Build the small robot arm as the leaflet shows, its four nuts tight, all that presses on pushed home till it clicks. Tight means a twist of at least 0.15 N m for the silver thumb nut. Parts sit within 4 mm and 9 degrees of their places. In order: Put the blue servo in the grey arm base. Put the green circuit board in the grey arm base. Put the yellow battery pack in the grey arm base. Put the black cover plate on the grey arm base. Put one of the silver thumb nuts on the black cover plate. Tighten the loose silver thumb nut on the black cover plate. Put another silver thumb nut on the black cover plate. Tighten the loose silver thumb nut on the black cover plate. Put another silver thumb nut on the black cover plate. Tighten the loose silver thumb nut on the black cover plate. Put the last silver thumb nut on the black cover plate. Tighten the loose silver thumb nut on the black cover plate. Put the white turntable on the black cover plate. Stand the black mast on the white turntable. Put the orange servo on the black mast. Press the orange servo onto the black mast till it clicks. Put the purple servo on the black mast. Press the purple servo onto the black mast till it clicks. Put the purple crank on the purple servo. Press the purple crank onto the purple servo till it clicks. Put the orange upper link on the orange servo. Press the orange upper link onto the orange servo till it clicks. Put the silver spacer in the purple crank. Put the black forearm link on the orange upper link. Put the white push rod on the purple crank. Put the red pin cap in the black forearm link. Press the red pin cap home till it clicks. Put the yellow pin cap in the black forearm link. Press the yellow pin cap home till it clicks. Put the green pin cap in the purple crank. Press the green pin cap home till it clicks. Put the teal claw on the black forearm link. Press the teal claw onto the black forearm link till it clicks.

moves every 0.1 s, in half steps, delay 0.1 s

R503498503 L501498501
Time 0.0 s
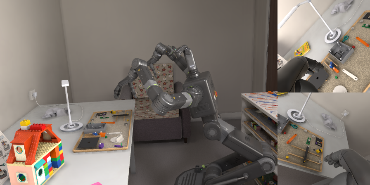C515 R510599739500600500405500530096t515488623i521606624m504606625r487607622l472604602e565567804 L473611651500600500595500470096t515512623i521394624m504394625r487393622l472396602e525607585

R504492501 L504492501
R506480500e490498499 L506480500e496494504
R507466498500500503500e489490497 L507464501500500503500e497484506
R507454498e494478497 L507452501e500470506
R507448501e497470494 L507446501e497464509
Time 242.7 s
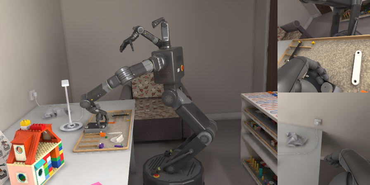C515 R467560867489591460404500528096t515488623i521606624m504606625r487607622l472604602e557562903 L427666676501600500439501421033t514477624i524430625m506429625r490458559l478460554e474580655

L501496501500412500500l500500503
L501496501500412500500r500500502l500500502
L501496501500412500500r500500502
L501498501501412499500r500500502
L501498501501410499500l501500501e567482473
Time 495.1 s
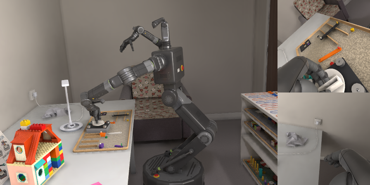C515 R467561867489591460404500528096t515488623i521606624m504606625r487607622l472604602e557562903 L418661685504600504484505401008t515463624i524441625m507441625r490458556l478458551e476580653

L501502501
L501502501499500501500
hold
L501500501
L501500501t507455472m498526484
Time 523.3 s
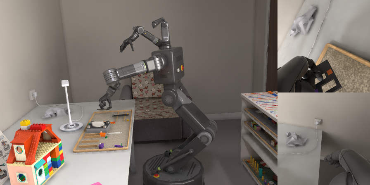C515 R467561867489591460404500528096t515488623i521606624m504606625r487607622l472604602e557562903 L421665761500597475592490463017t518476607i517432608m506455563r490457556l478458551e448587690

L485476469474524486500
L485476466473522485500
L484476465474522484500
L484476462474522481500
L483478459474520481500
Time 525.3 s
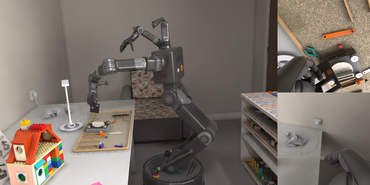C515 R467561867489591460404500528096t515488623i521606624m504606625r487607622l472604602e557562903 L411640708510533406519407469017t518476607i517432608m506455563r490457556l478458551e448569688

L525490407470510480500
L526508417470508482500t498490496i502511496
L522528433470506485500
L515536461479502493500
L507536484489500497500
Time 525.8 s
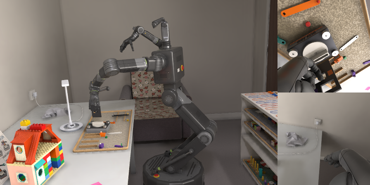C515 R467561867489591460404500528096t515488623i521606624m504606625r487607622l472604602e557562903 L417640685506504400499400496017t516476607i517432609m506455563r490457556l478458551e450570683

L503522497
hold
hold
L503498500
hold
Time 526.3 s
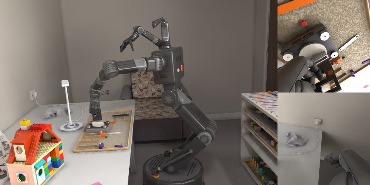C515 R467561867489591460404500528096t515488623i521606624m504606625r487607622l472604602e557562903 L417644684506501400499400499017t515476607i517432609m506455563r490457556l478458551e449573685

L501500501t502491496
L501504501502500504500
L504508501503500508500
L506508500503500508500
L504506501502500507500
L501502501502500504500
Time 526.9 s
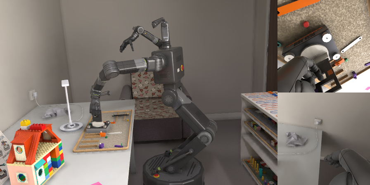C515 R467561867489591460404500528096t515488623i521606624m504606625r487607622l472604602e557562903 L417646685506503400503400497017t517476607i517432609m506455563r490457556l478458551e450574684

hold
hold
hold
L501498499500500497500
L500498497501500493500
L500500497501500490500
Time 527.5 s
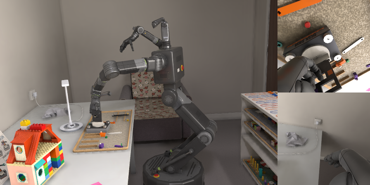C515 R467561867489591460404500528096t515488623i521606624m504606625r487607622l472604602e557562903 L417647685506503400504400497017t517476607i517432609m506455563r490457556l478458551e450574684

hold
L501502499
hold
L503502500
L503502500
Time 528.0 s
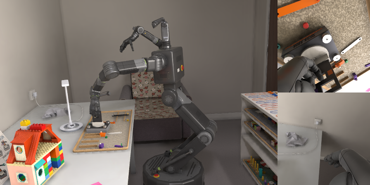C515 R467561867489591460404500528096t515488623i521606624m504606625r487607622l472604602e557562903 L417647684506504400500400496017t517476607i517432609m506455563r490457556l478458551e450574685

L503502500
L501504499
L501504499
L501504499
L501504499
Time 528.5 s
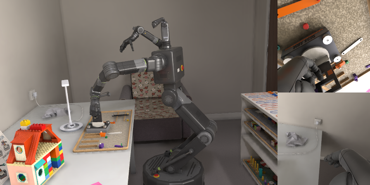C515 R467561867489591460404500528096t515488623i521606624m504606625r487607622l472604602e557562903 L417649684506504400500400496017t517476607i517432609m506455563r490457556l478458551e449575685

L503504500
L503504500
L501506499
L501504499
hold
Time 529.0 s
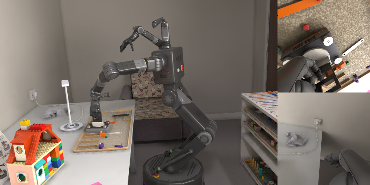C515 R467561867489591460404500528096t515488623i521606624m504606625r487607622l472604602e557562903 L417650685506504400500400496017t517476607i517432609m506455563r490457556l478458551e449576686

hold
Lt500493497i501509496
Lt500498499i500503499
Lt500501500i500499500
Lt500502500
Lt500503500i500498500
Lt500503500i500497500
Lt499505500i499493500m500501502r500501501l500501501
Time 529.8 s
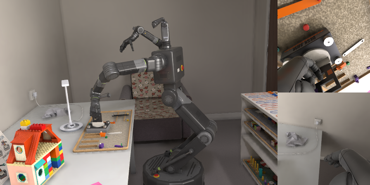C515 R467561867489591460404500528096t515488623i521606624m504606625r487607622l472604602e557562903 L417651684506504400500400496020t517478607i517431609m506455563r490457556l478458551e449576686

Lt499503500i499495499m500501505r500500503l500500503
Lm500502507r500502506l500501504
Li500500499m500501507r500501503l501502506
L501498501m500500506r500503504
L503498506r500502504l500500502
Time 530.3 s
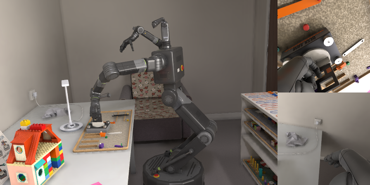C515 R467561867489591460404500528096t515488623i521606624m504606625r487607622l472604602e557562903 L417651684506504400500400496026t516482607i516425608m506457569r490458561l478459554e449576686

L504498510l500500502
L505498513
L502498513r500499501l501501502
L502498513r500499501
L503498511
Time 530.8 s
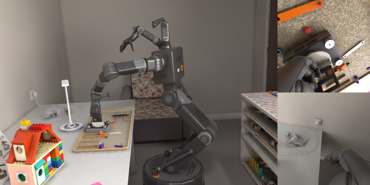C515 R467561867489591460404500528096t515488623i521606624m504606625r487607622l472604602e557562903 L417651687506504400500400496026t516482607i516425608m506456574r490460565l478461559e448576687

L504498507
hold
hold
hold
L503498511
L503496523e493496516
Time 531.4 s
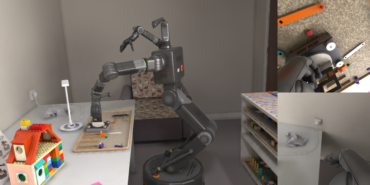C515 R467561867489591460404500528096t515488623i521606624m504606625r487607622l472604602e557562903 L418651688506504400500400496026t516482607i516425608m506456574r490460566l479461560e448577688

L504486528e493492516
L503478525e496488510
L505484515e499492504
Le497498506
hold
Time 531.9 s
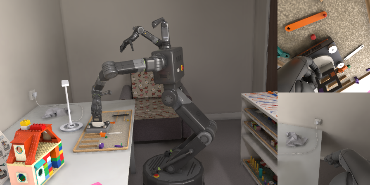C515 R467561867489591460404500528096t515488623i521606624m504606625r487607622l472604602e557562903 L418648694506504400500400496026t516482607i516425608m506456574r490460566l479461560e447575691

hold
hold
Li500499502
Lt501504508i498493510
Lt502514515i498482516
Lt500524515i499476513
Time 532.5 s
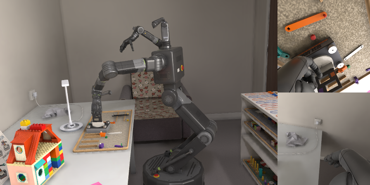C515 R467561867489591460404500528096t515488623i521606624m504606625r487607622l472604602e557562903 L418648694506504400500400496031t517484612i515419615m506456574r490460566l479461560e447575691

Lt499523508i501482506
Lt500515501i502489499
Lt499507499i501496499
hold
hold
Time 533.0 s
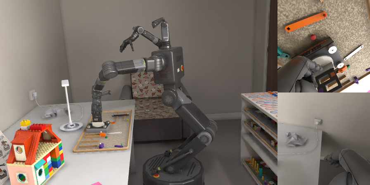C515 R467561867489591460404500528096t515488623i521606624m504606625r487607622l472604602e557562903 L418648694506504400500400496070t516511623i515396624m506456574r490460566l479461560e447575691

hold
L505494491511504503500t500490501i500506501
L508488486523506508500t500489501i500511501
L512480478531508511500t500488501i500511501
L515474478534508513500t499488500i499512500
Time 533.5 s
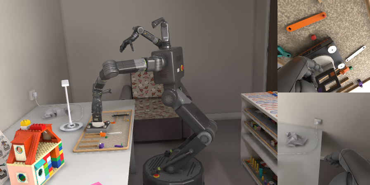C515 R467561867489591460404500528096t515488623i521606624m504606625r487607622l472604602e557562903 L419648693504511401502401489060t516504624i516402625m506456574r490460566l479461560e449573686

L516468477537508513500t499488500i499514500
L515464478536508515500t500488500i500513500e574500405
L516460477534510513500t500489500i500513500
L516458477534508513500t500490500i500512500
L516454477534508516500t500491500i500511500
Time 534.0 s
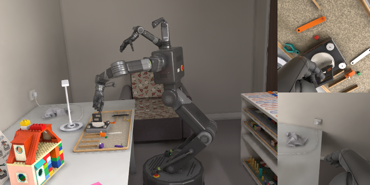C515 R467561867489591460404500528096t515488623i521606624m504606625r487607622l472604602e557562903 L422641688493541409511410458032t515486625i515422625m506456574r490460566l479461560e465571663

L518456478533508518500t500491500i500505500
L516456477533510518500t500501500
L516458477533508518500t501489497i502514497m500500499r500500499l500500499
L515460476533508518500t500498500i500502500m500500501r500500501l500500499
L515462476532508519500t501491498i501507498m501500500r500500499
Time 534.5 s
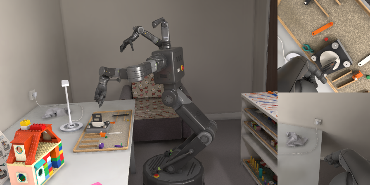C515 R467560867489591460404500528096t515488623i521606624m504606625r487607622l472604602e557562903 L426630682477566429519432430011t515473623i516438624m506457573r490460565l479461559e490576646

L514466474532508519500t501482495i502515495m500500497r500500497l500500498
L514470474530510520500t500502501i499496501m500500501r500500501l500500501e592548485
L512478476530510520500r500500502e586556494
L511484474529510522500m500500502e586556499
L509496470527510523500
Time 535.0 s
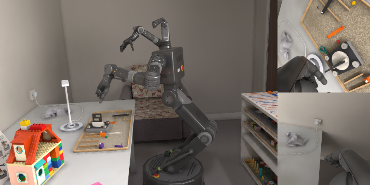C515 R468560867489591460404500528096t515488623i521606624m504606625r487607622l472604602e557562903 L428624677461577450522455414008t515469624i516437625m506457574r490460566l479461559e513588640

L508508466526512525500
L508530460527514523500
L505552455526516522500e564558525
L502578452526520514500e539558526
L497594453524522504500e508544518
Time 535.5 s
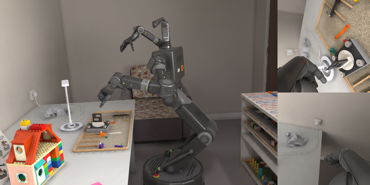C515 R468560867488591460404500528096t515488623i521606624m504606625r487607622l472604602e557562903 L430631667439576477517485403014t515474625i515433625m506457574r490460566l479461560e533601644

L496602458522522494500e479532510
L496602463522522485500e456524505
L497592475522518482500e445524506
L497582483521514481500e441522507
L497562492514510486500e455516507
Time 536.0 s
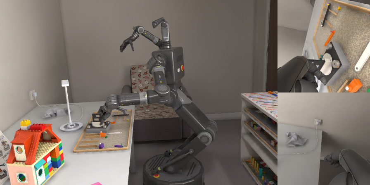C515 R468560867488591460404500528096t515488623i521606624m504606625r487607622l472604602e557562903 L429654659443582503500504400014t515474625i515433625m506457574r490460566l479461560e528610647

L500544497507506490500e470510505
L500522500
L501506501
hold
hold
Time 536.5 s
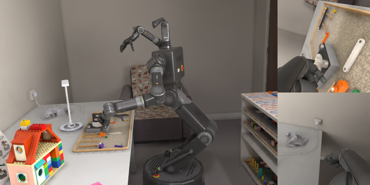C515 R468560867488591460404500528096t515488623i521606624m504606625r487607622l472604602e557562903 L429664658450586512495511401014t515474625i515433625m506457574r490460566l479461560e521613648

hold
hold
L499498501
L497498503
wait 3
L500512503500502500500
L502524504
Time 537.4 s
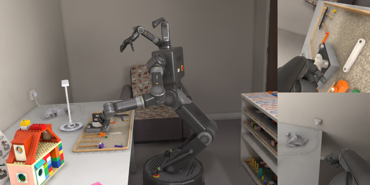C515 R468560867489591460404500528096t515488623i521606624m504606625r487607622l472604602e557562903 L429664658450586512495511401014t515474625i515433625m506457574r490460566l479461560e521613648

L502526504500502500500
L500518503
L499514501
L500514500
L501512501
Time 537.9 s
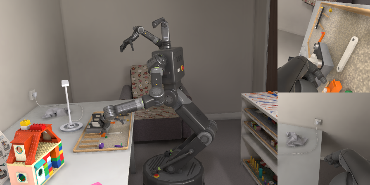C515 R468560867489591460404500528096t515488623i521606624m504606625r487607622l472604602e557562903 L429670658450586512494511401014t515474625i515433625m506457574r490460566l479461560e520615649

L499508501
hold
L499500501
hold
Lt500493500i500505500
hold
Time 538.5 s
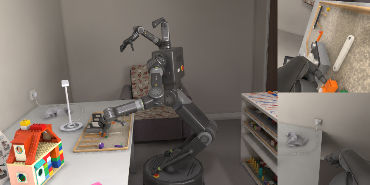C515 R468560867489591460404500528096t515488623i521606624m504606625r487607622l472604602e557562903 L429672658450586512494511401014t515474625i515433625m506457574r490460566l479461560e519616650

Lt500493500i501505500
Lt500500499i501505500
Lt500502500i501505500
Lt500493498i500506498r500500499l500500499
Lt502480494i502514494m500500497r500500497l500500497
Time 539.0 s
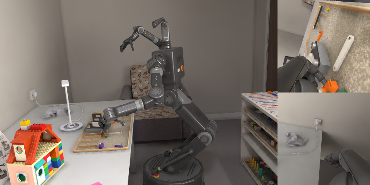C515 R468560867488591460404500528096t515488623i521606624m504606625r487607622l472604602e557562903 L429672658450586512494511401006t515469624i516440626m506457574r490460566l479461560e519616650

Lt503470489i504522490l501500497
L499496501t503471488i504524489m500500497r500500497
L499490501i505525488m500500497r500500497l501499497
L500484503m500500497r500500497
L501478501t505473489i502526488m500500497r500500497l500500498
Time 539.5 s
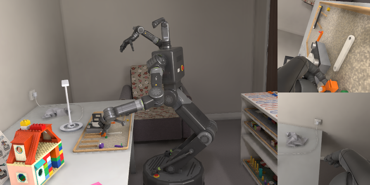C515 R468560867489591460404500528096t515488623i521606624m504606625r487607622l472604602e557562903 L429672658450586512494511401001t514465624i518440625m507456570r490460562l479461556e519615650

L500476500t506473488m500500497r500500497l500500498
L499474501
L500480503m500500497r500499498l500499498
hold
hold
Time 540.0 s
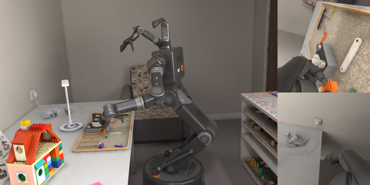C515 R468560867489591460404500528096t515488623i521606624m504606625r487607622l472604602e557562903 L429666658450586512494511401001t514464624i518440625m507456566r491460558l479460553e520613648

L499498501t506474489m500499498r499499499l500499499
hold
L499496501
L500488503493500499500t506473488i503526488r500499499
L499476504486498498500
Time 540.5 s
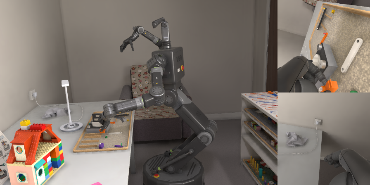C515 R468560867489591460404500528096t515488623i521606624m504606625r487607622l472604602e557562903 L429666658450586512494511401002t515465624i518440625m507455563r490458557l478458551e520613648

L497466509476494496500
L499462513467492494500
L498458517462492494500
L495456520460492495500
L494454524462494497500
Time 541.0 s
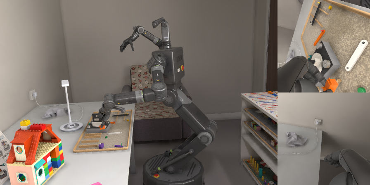C515 R468560867489591460404500528096t515488623i521606624m504606625r487607622l472604602e557562903 L429659659454588490499488401002t519465624i516440625m507455563r490458556l478458551e523605644

L492452526462496497500t501473488r500499499e484462488
L492452528460496495500
L491450530459496497500
L491454533460498498500
L491452536460500498500
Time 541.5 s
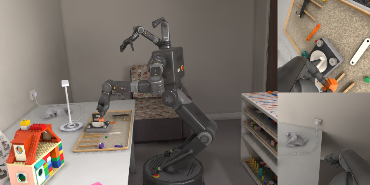C515 R468560867489591460404500528096t515488623i521606624m504606625r487607622l472604602e557562903 L428648664457581461502458409002t519465624i516440625m507455563r490457556l478458551e518594641

L491454538459502500500t500474488
L491456541459502502500e434464506
L491460544459504502500e430466510
L490464546462506502500
L488470550462506505500
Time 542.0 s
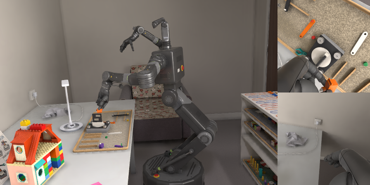C515 R468561867489591460404500528096t515488623i521606624m504606625r487607622l472604602e557562903 L425635673455559433502426433002t518465624i516440625m507455563r490457556l478458551e503584642

L490482554461508507500
L489494561461510507500t500474489
L489510564462510508500e395462560
Re496504502 L489538570465512511500e387484575
L489564572468512511500e388504589
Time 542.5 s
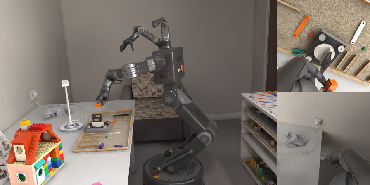C515 R468560867488591460404500528096t515488623i521606624m504606625r487607622l472604602e557562903 L422630687447531421503408462002t517465624i516440625m507455563r490457556l478458551e479572652

L489588564475510509500
L490598548482508508500
L493598521487506505500e453552561
L493580496493504502500e484548526
L495550473497502500500
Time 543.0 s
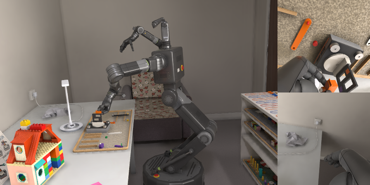C515 R467561867489591460404500528096t515488623i521606624m504606625r487607622l472604602e557562903 L419651701439509421509402482002t516465624i516440625m507455563r490457556l478458551e456579674

L496520463
L498502473e518502476
L500498489
hold
hold
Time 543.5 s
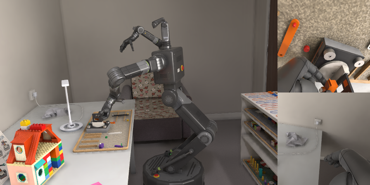C515 R467561867489591460404500528096t515488623i521606624m504606625r487607622l472604602e557562903 L418658695439508421509402483002t516465624i516440625m507455563r490457556l478458551e458583671

hold
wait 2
L503498497
hold
hold
L503498500
